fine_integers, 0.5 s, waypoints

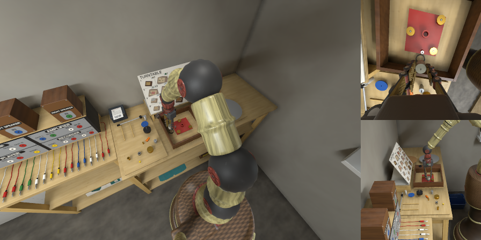R 562 9 113, -1 1 -100, -96 -27 1, 30. Base. Camera 45 160 900, 54 -24 -80, -41 -91 0
56153,906,11346,25001,-18984,-200,2986,0,0,0

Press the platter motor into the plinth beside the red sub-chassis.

56387,330,8274,24984,-18936,-71,2193,-8,0,-3
